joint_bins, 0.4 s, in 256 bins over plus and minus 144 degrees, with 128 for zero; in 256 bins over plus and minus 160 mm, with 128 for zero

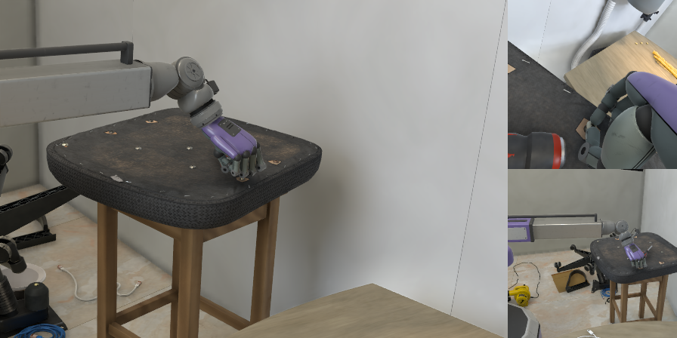R joints -61 88 313 -34 -67 81, 553 729 202, 3 19 -98, 99 -16 0, 0, tips 17 38 103, 19 57 103, 6 34 80, -8 30 72, -17 31 64. Torso joints 431. Camera 964 -712 783, -24 90 -35, 96 28 7

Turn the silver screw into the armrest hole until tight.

130 128 115 136 136 104 0 128 125 128 128 130 128 128 128 128 128 128 128 128 128 128 128
